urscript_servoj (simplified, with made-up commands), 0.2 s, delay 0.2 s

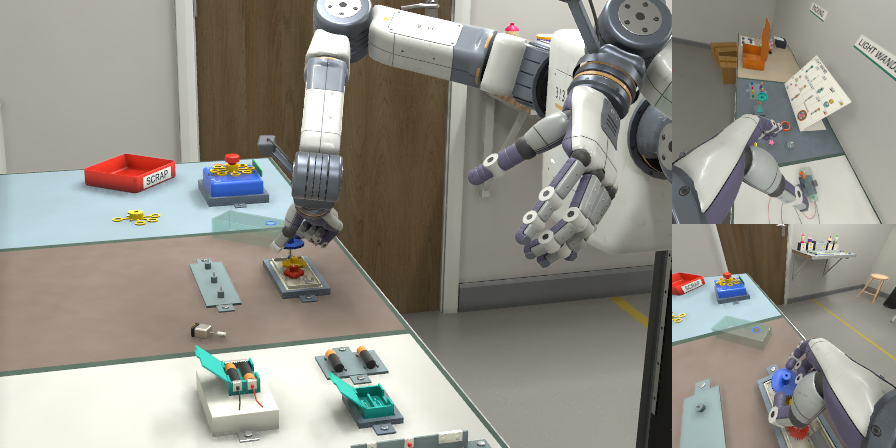R joints 105 34 -131 110 -95 102 39, 470 -313 44, 38 -37 -85, -71 -71 -2, 24, tips 17 20 107, 17 73 108, 6 45 62, -10 43 56, -22 42 50. L joints 3 85 36 129 60 -105 135, 446 473 350, 77 -12 -63, 2 -98 21, 96, tips 15 12 123, 21 -106 124, 4 -106 125, -13 -107 122, -28 -104 102. Torso joints 620. Base. Camera 853 1369 652, -25 -92 -31, -96 26 1
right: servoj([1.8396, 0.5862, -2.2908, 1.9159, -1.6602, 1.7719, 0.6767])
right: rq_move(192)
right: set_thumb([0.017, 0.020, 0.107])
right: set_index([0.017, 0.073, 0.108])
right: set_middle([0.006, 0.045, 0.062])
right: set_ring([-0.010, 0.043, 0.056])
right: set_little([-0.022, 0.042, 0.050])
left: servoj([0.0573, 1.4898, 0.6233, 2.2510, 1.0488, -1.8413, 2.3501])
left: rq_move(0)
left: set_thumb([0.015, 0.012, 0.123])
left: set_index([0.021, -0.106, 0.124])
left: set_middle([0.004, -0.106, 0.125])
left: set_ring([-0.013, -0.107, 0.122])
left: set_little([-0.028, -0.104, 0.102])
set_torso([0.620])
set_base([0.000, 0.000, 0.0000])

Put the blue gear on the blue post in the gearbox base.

right: servoj([1.8225, 0.5860, -2.2924, 1.9078, -1.6687, 1.7564, 0.6760])
right: rq_move(233)
right: set_thumb([0.016, 0.026, 0.105])
right: set_index([0.018, 0.065, 0.105])
